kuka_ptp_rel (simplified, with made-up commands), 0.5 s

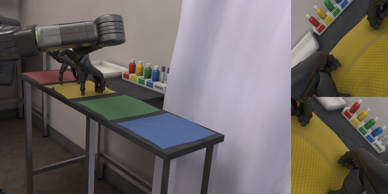R joints 113 36 -117 128 49 -65 92, 446 -85 17, -1 0 -100, 98 22 -1, 71, tips 15 4 124, 21 90 125, 4 90 125, -12 90 121, -27 88 109. L joints 85 44 -86 129 44 -82 75, 445 102 16, -1 0 -100, -98 19 1, 71, tips 15 -4 124, 21 -90 125, 4 -90 125, -12 -90 121, -27 -88 109. Torso joints 191. Base. Camera -351 -1377 445, 63 72 -28, 76 -64 7

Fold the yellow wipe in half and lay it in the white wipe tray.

R: PTP_REL {A1 -0.80, A2 -0.23, A3 -0.17, A4 -0.40, A5 -0.85, A6 0.11, A7 0.24}
R: GRIP(71.1)
L: PTP_REL {A1 -0.57, A2 -0.03, A3 -0.29, A4 -0.20, A5 -0.73, A6 0.34, A7 0.06}
L: GRIP(70.6)
